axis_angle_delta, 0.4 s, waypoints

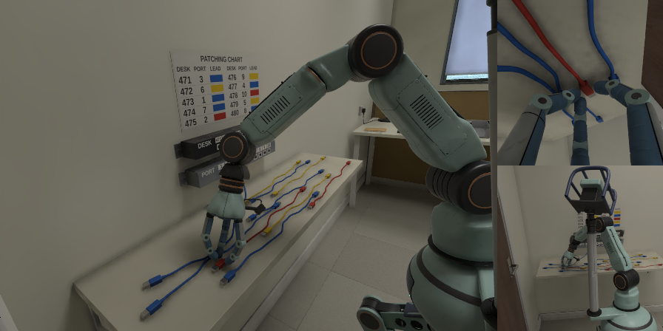R 408 388 25, -1 41 -91, -51 78 36, 15, tips 0 -8 146, 26 15 147, -7 5 147. Base. Camera 42 728 413, 57 -75 -33, -80 -59 -6

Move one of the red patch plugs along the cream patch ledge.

position: 0.0 0.0 -0.8; rotation: -0.96 -0.27 0.09 0.5; gripper: 1.5; thumb: 0.0 0.1 0.0; index: 0.0 0.0 0.0; middle: 0.0 0.0 0.0
